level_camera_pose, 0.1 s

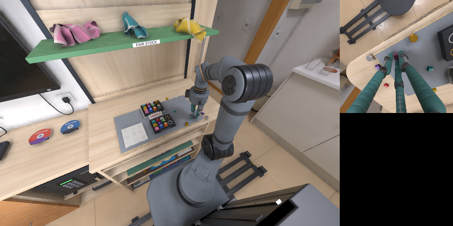R 152 547 472, 0 100 0, -77 0 -64, 20. Base. Head -24 48. Camera 581, 0 74 67, 100 0 0
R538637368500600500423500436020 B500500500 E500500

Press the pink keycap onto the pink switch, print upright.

R534632366500600500429500430014
